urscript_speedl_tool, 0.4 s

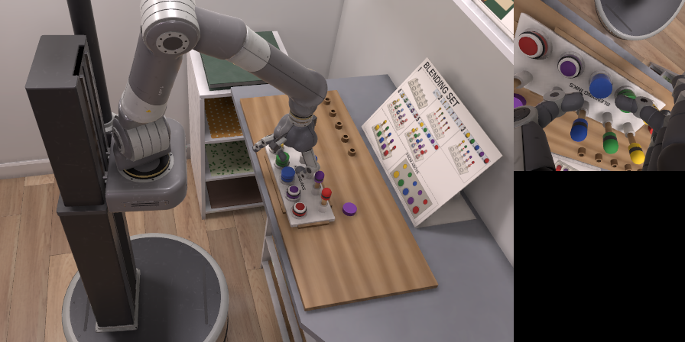R 164 1010 969, -2 100 2, -68 -3 74, 42, tips 0 -33 157, 30 110 168, 0 32 160, -30 110 169. Base. Camera 1098, 5 73 68, 100 -7 0

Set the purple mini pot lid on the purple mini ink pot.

speedl(in_tool([-0.045, -0.131, -0.142, 0.00, -0.02, 0.42]), a=5)
rq_move(184)
set_thumb([0.000, 0.000, 0.000])
set_index([0.000, 0.017, -0.015])
set_middle([0.000, 0.000, 0.000])
set_ring([0.000, 0.020, -0.018])
set_base([0.000, 0.000, 0.000])
